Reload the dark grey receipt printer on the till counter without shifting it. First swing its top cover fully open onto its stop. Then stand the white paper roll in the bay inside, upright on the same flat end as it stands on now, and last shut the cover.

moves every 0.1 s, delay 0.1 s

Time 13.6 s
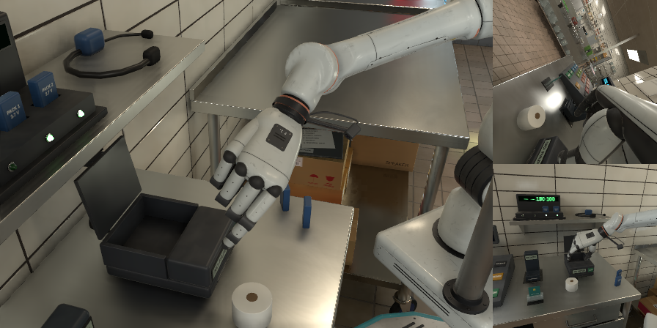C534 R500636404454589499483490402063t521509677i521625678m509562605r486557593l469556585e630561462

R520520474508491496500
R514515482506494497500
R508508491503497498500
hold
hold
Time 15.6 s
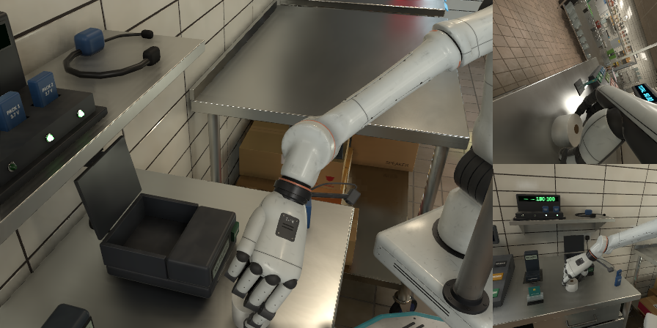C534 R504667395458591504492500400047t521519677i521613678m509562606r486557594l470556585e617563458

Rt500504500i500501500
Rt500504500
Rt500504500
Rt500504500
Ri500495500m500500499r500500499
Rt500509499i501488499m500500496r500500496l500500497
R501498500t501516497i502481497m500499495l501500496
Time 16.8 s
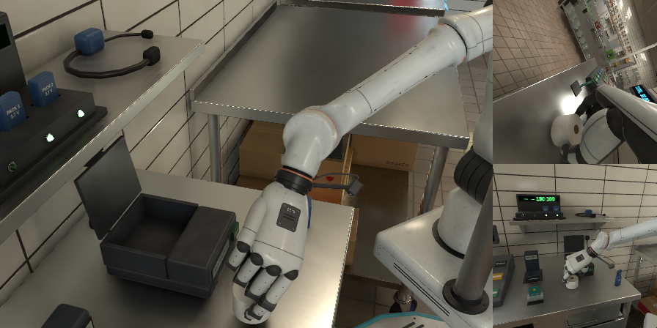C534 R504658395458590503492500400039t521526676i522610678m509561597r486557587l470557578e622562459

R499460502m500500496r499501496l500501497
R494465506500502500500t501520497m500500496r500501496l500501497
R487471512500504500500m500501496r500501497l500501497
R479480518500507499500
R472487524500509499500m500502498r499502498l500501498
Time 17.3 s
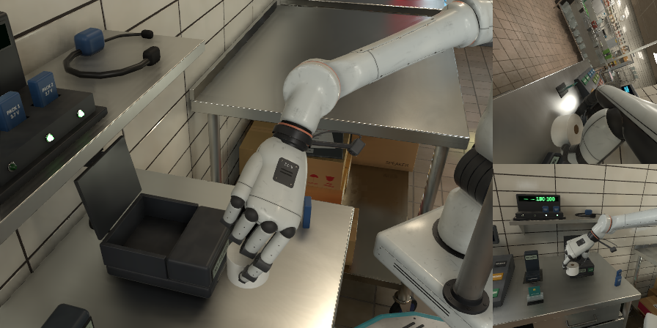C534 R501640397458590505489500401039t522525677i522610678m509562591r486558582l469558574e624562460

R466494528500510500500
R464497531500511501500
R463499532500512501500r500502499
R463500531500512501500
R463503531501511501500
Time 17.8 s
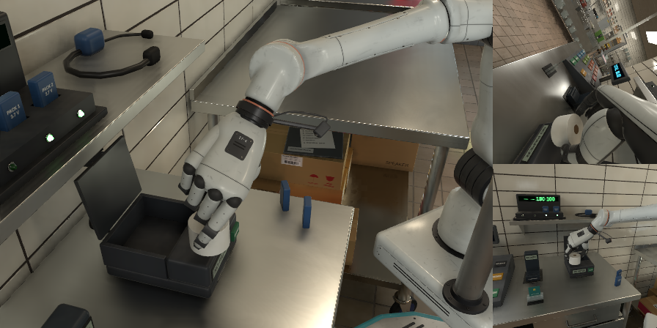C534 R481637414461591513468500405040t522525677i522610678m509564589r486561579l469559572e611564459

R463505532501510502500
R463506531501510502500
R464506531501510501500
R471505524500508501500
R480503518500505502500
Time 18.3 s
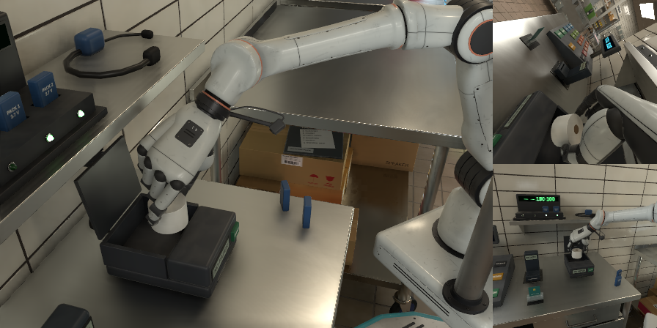C534 R461641431465591520451501413040t521525677i522610678m509564589r486561579l469559572e597570460

R490500509501503502500
hold
hold
hold
R501505500
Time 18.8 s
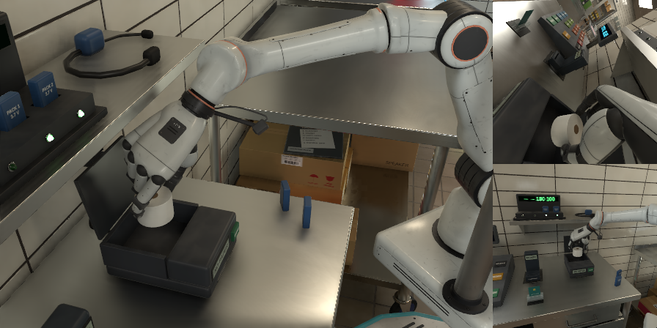C534 R457642434465591522447500415040t522525677i522610678m509564589r486561579l469559572e596570460

R501513500
R501522500
R501526500
R501527500
R501523500
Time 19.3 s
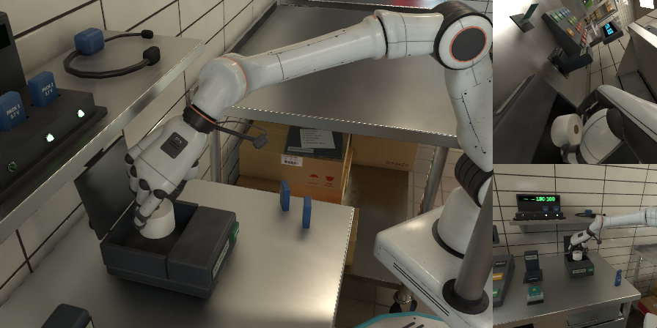C534 R457652434465591522448500415040t522525677i522610678m509564589r486561579l469559572e594571460

R501517500
R501512500
R501507500t502520497
R501504500
R502502500
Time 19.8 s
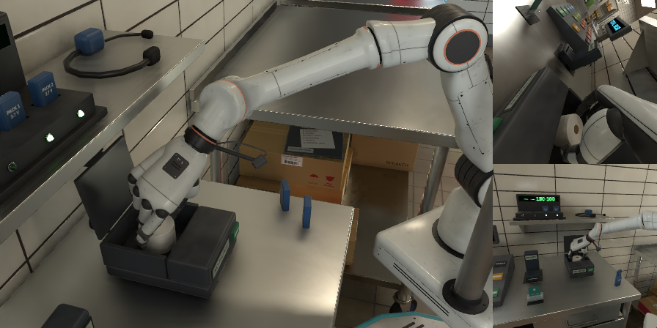C534 R456660434464591522448500415040t522525677i522610678m509564589r486561579l469559572e592572460

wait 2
Rt502515498i501486499
Rt501505500i500495500
Rt500499500i500501500
Rt500499500
R501502501t500498500i500502500
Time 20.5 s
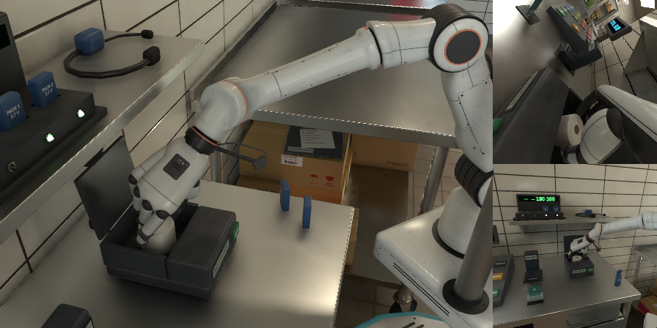C534 R457660434464591522448500415043t521523677i521612678m509564589r486561579l469559572e592572460

Rt500498500i500502500
Rt500494500i500505500m500499503r500499502l500499502
Rm500499508
Ri500501500m500497510r500497508l501497507
Rt500499500i500498500m500499510r500498506l501498504
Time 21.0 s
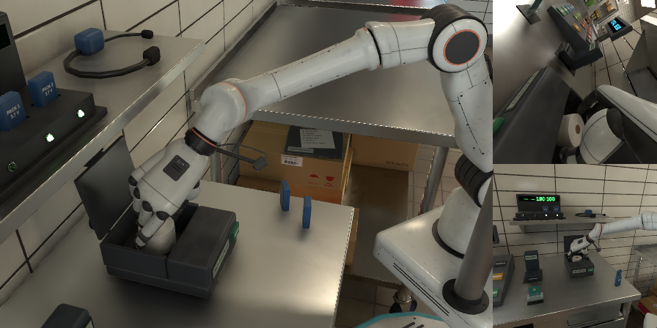C534 R457661434464591522448500415050t521518677i521617678m509562596r486559583l469558575e592572460

R501497500m500500508r500496506l501498508
R501491500r500498505
R501483500t501501500m500500503l501499505
R502474501498500501500r500500503
R502469503496501502500i500499500r500501503l501500502
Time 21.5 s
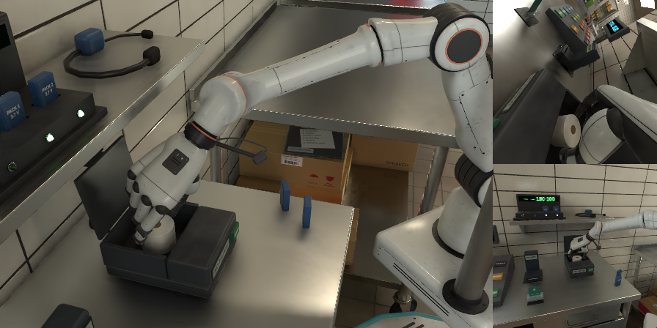C534 R457654434464591521448499415049t521518677i521615678m509561605r486556591l470555584e594571460

R504473507492503504500
R505481510487505507500
R506487513484506508500
R506490513483506508500t500501500
R506492513483506509500
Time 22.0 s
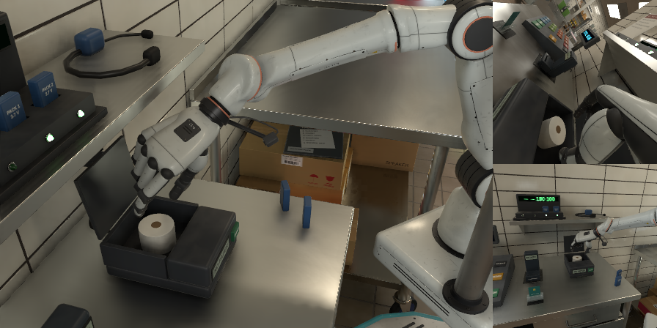C534 R458644438454589503442473423048t521518677i521614678m509561605r486557593l470555585e603567464

R506492513483506509500
R507491514482506509500
R507491514481507509500
R506492514481507509500
R505491514482507510500
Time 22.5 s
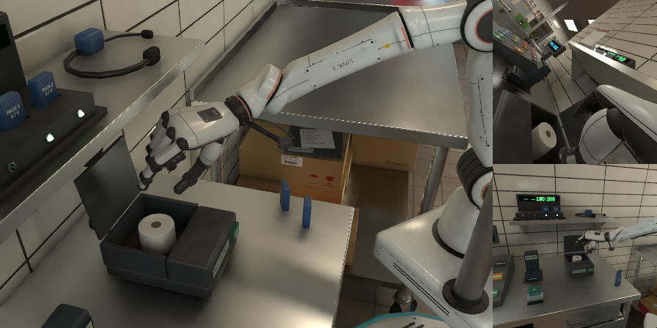C534 R461639444439577481442441445048t521519677i521614678m509561605r486557593l470555585e610565467

R502489516482507510500t500501500i500499500
R496485518483506509500
R488481520485505507500
R481478521487505506500
R475480520490504505500
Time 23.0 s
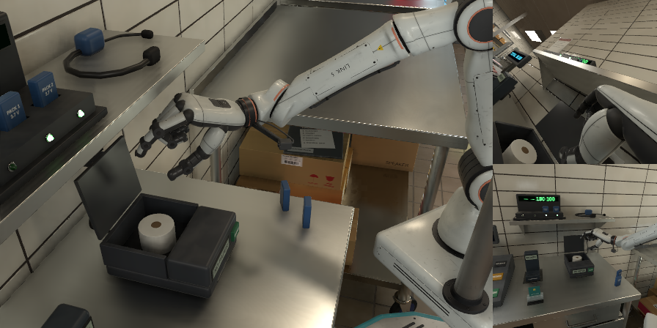C534 R457630452427561469447421470046t521520677i521613678m509561605r486557593l470555585e608565469

R469490517494502504500
R466499515497501502500
R466506513499501500500
R475512509501501498500
R490519504503501494500
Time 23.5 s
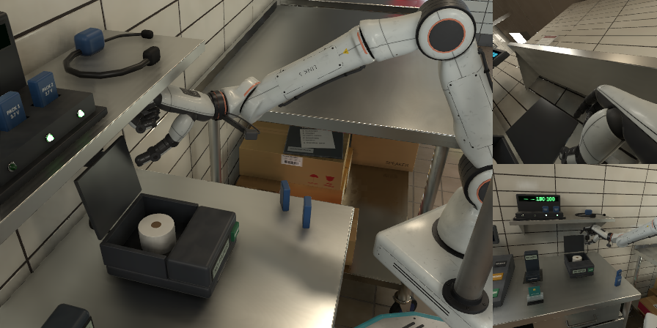C534 R438629460425557466448418477046t521520677i521613678m509561605r486557593l470555585e592573474

R508516498504501493500
R524504493503501494500
R535495490503500495500
R539494489504499494500
R538497489505498491500
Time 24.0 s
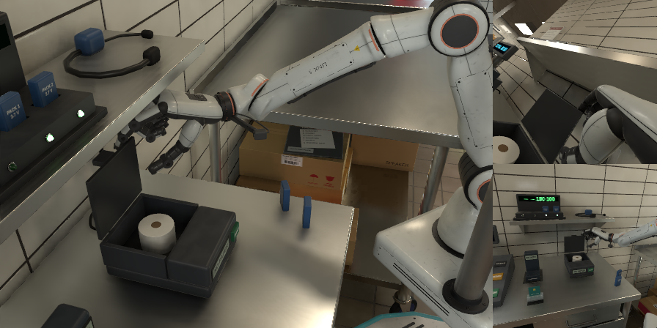C534 R451632458432567470439426473047t521520677i521614678m509561605r486557593l470555585e603567471

R537500489506498488500
R536503490507498485500
R535507490508497484500
R533511491508497483500
R529516492508497482500i501499500
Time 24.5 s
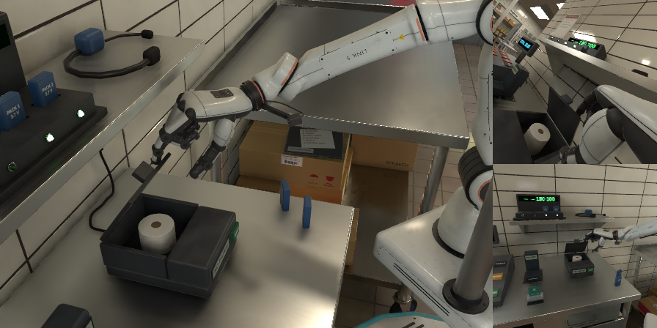C534 R470636453452585478424447463046t521520677i521614678m509561605r486557593l470555585e619563466

R524520494508497482500
R519523495508497483500
R515524496508498485500
R509520498506498488500
R505515499504499491500
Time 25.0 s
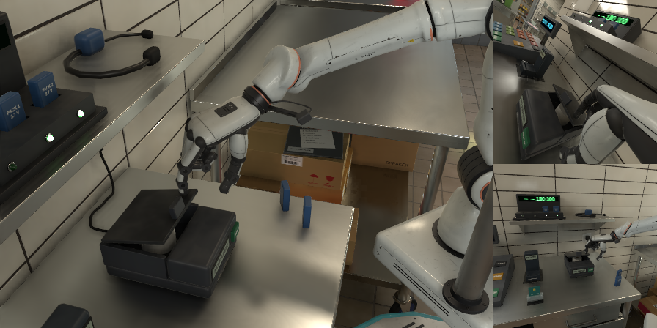C534 R481649451478597489414476454046t521520677i522613678m509561605r486557593l470555585e618563466

R503510500503499494500
R502506499502499496500
hold
Ri499500500
R502502500
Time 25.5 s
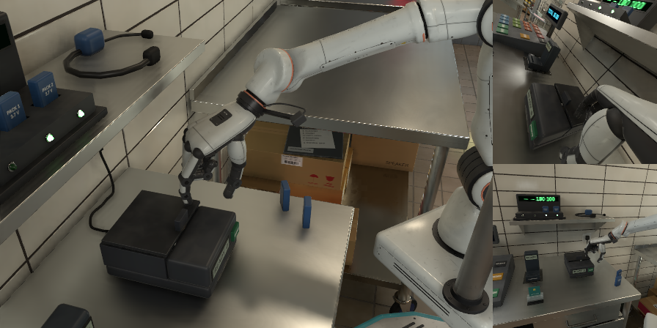C534 R481652451484598491413482453046t521520677i522613678m509561605r486557593l470555585e616563466

hold
R502498500t500498500i500503500
R504491499
R507481498t500495500i500505500
R513471497t500493500i500506500
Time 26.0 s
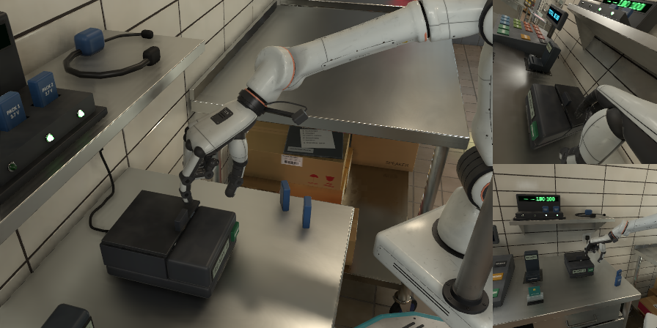C534 R483648450485598491413482453050t521518677i521617678m509561605r486557593l470555585e618563465

R520467495t500496500i500503500
R530469491t500493500i500506500
R537472489t500497500i500503500
R542474488t500492500i500508500
R539477489t500497500i500502500
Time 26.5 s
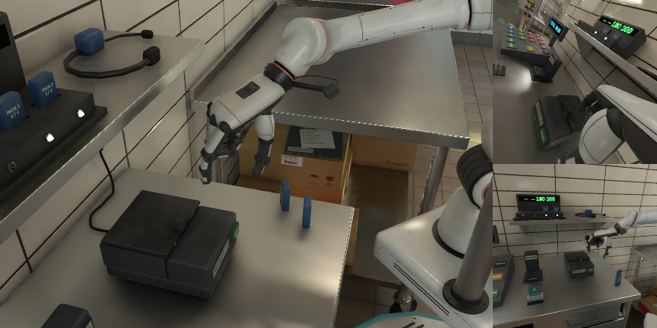C534 R499632445484598492413482453063t521509677i521625678m509561605r486557593l470555585e638561463

R531482491t500492500i500507500
R520489495t500489500i500510500
R509495498t500485500i500515500
Rt500484499i501512500
Rt500489498i501511498
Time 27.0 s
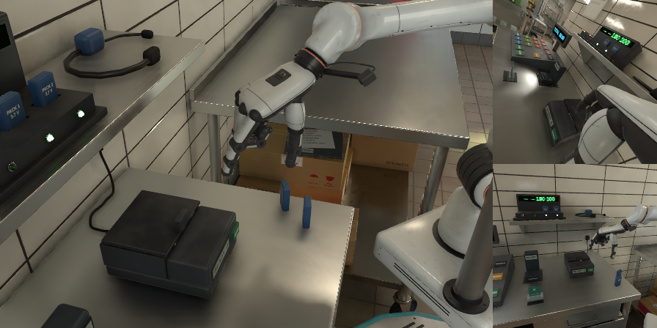C534 R508627443484598492413482453090t521490677i521642678m509561605r486557593l470555585e647562463

hold
hold
Rt500499500
hold
hold
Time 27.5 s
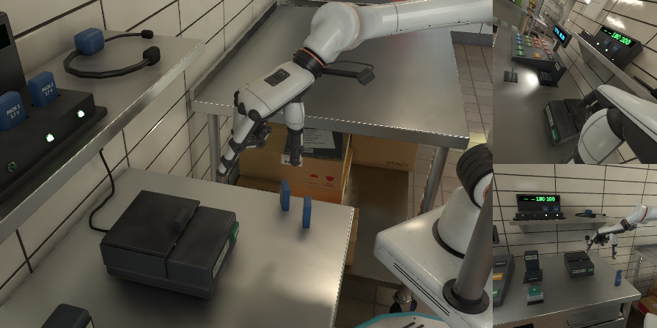C534 R508627443485598492413483453100t521484675i522649676m509561605r486557593l470555585e647562463

hold
hold
hold
hold
hold
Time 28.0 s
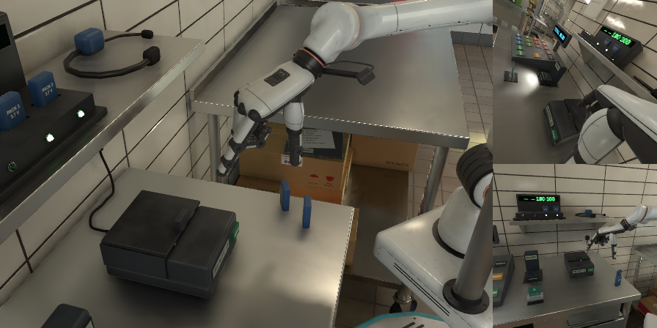C534 R508627443485598492413483453099t521484675i522649676m509561605r486557593l470555585e647562463

hold
hold
hold
hold
hold
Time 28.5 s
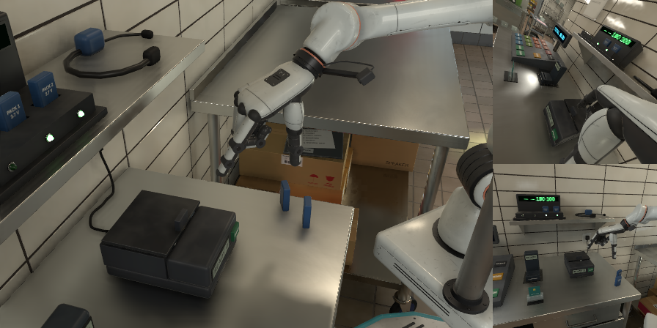C534 R508627443485598492413483453099t521484675i522649676m509561605r486557593l470555585e647562463

done
